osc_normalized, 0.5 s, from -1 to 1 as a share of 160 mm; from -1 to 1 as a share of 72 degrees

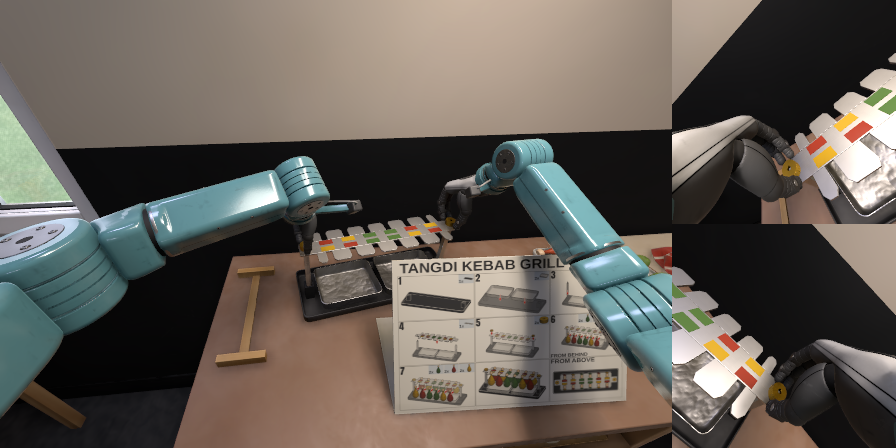R 662 -347 178, -2 -1 -100, 99 17 -2, 26, tips 15 26 124, 24 67 125, 6 67 125. L 608 13 180, 0 0 -100, -98 -21 0, 26, tips 15 -26 124, 24 -67 126, 6 -68 125. Base. Head -6 36. Camera 153 -9 563, 80 -8 -59, -10 -99 0

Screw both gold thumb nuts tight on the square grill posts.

[0.000, 0.000, 0.003, 0.003, -0.004, 0.336, 0.92, 0.005, 0.069, -0.020, -0.005, -0.038, -0.007, 0.000, -0.034, -0.008, -0.002, 0.000, 0.002, 0.002, -0.005, 0.333, 0.93, 0.006, -0.070, -0.017, -0.008, 0.046, -0.010, -0.003, 0.037, -0.010, 0.000, 0.000, 0.000, 0.000, 0.000]
